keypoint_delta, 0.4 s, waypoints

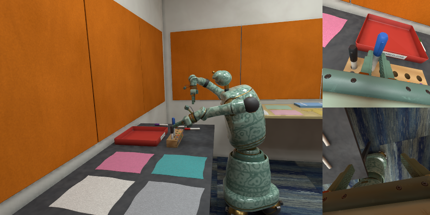R 291 301 1978, 0 100 0, 23 0 97, 110. L 73 366 1386, -88 40 24, 25 -1 97, 16. Base. Camera 493, -1 17 99, 100 5 0

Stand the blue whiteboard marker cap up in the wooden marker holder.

R500500500500500500500500500 L499503495495498485504497516
